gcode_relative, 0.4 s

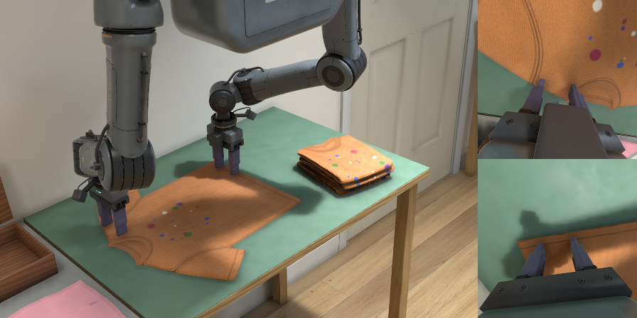R 354 -199 22, 0 0 -100, -100 -5 0, 49. L 340 182 23, 0 -1 -100, -100 -4 0, 49. Base. Camera -930 877 973, 66 -58 -49, -68 -73 -5

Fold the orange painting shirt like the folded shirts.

T1 G91 G1 X0.0 Y0.1 Z-3.4
T2 G91 G1 X0.1 Y-0.2 Z-2.4
